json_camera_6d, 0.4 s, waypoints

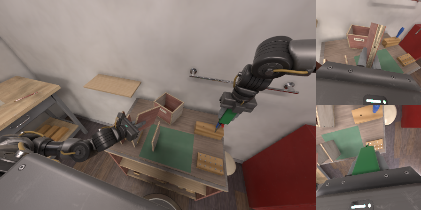R 310 53 525, 0 68 74, 96 20 -19, 42. L -83 90 618, 63 -24 74, 71 56 -42, 11. Base. Camera 805, 0 -69 -73
{"right": {"position": [0.310, 0.053, 0.525], "rotation": [0.274, -0.708, 0.650, 0.962, 0.201, -0.186], "gripper": 0.042}, "left": {"position": [-0.083, 0.090, 0.618], "rotation": [0.317, -0.793, -0.520, 0.711, 0.561, -0.424], "gripper": 0.011}, "base": [0.000, 0.000, 0.000]}

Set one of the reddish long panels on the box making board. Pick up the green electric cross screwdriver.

{"right": {"position": [0.302, 0.075, 0.482], "rotation": [0.290, -0.698, 0.655, 0.957, 0.214, -0.196], "gripper": 0.032}, "left": {"position": [-0.026, 0.099, 0.596], "rotation": [0.493, -0.751, -0.439, 0.570, 0.660, -0.489], "gripper": 0.000}, "base": [0.000, 0.000, 0.000]}
